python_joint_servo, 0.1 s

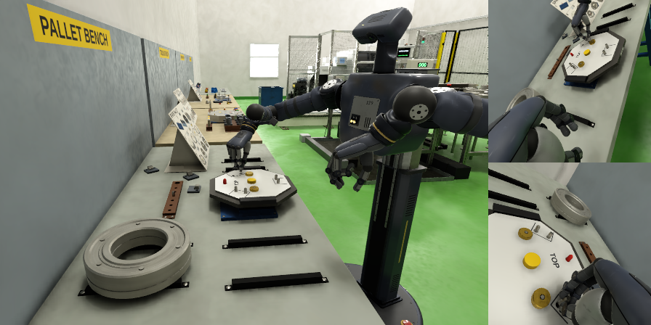R joints 53 53 -56 116 55 -65 29, 529 -164 94, 4 6 -100, 88 48 6, 0, tips 16 40 124, 24 57 126, 7 50 125, -10 43 57, -21 42 52. L joints 74 84 -64 116 108 -66 -25, 442 311 192, 0 0 -100, -57 82 0, 23, tips 15 -28 124, 24 -66 125, 7 -66 125, -10 -40 66, -21 -39 60. Torso joints 689. Base. Camera 910 803 463, -36 -88 -32, -93 38 0
right.servo_j([0.929, 0.923, -0.971, 2.030, 0.966, -1.134, 0.506])
right.gripper.move(0.000)
right.move_thumb(0.016, 0.040, 0.124)
right.move_index(0.024, 0.057, 0.126)
right.move_middle(0.007, 0.050, 0.125)
right.move_ring(-0.010, 0.043, 0.057)
right.move_little(-0.021, 0.042, 0.052)
left.servo_j([1.288, 1.458, -1.111, 2.023, 1.880, -1.147, -0.432])
left.gripper.move(0.023)
left.move_thumb(0.015, -0.028, 0.124)
left.move_index(0.024, -0.066, 0.125)
left.move_middle(0.007, -0.066, 0.125)
left.move_ring(-0.010, -0.040, 0.066)
left.move_little(-0.021, -0.039, 0.060)
torso.move(0.689)
base.move(0.000, 0.000, 0.000)

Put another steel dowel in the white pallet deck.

right.servo_j([0.906, 0.929, -0.974, 2.032, 0.947, -1.106, 0.509])
right.move_thumb(0.017, 0.046, 0.122)
right.move_index(0.023, 0.050, 0.123)
right.move_middle(0.006, 0.050, 0.125)
left.move_ring(-0.010, -0.040, 0.065)
left.move_little(-0.021, -0.040, 0.060)
